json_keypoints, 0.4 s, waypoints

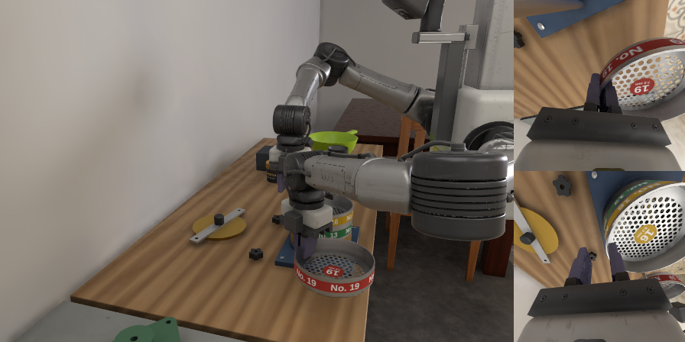R 471 64 152, 0 0 -100, -98 22 0, 30. L 424 283 101, 0 0 -100, -77 63 0, 5. Base. Camera 408 1016 524, 14 -93 -33, -99 -15 -2
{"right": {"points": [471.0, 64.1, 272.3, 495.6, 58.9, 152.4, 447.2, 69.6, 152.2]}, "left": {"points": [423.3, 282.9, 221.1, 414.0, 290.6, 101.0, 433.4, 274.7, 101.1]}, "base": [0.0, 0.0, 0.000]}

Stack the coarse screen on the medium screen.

{"right": {"points": [561.8, 44.8, 258.7, 594.3, 57.3, 138.7, 529.2, 32.3, 138.7]}, "left": {"points": [426.3, 270.7, 319.1, 417.2, 274.4, 199.1, 435.6, 266.7, 199.1]}}
